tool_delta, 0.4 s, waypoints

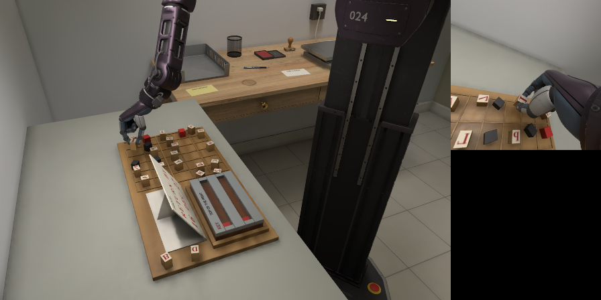R -253 511 802, -1 98 -21, -100 -1 4, 4, tips 13 27 104, 13 51 105, 5 37 56, -8 33 50, -18 34 45. Base. Camera 591, 0 56 83, 100 0 0

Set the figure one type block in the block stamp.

R540419492516501427496t502516494i503485494m500501497r500501498l500501498 B500500500
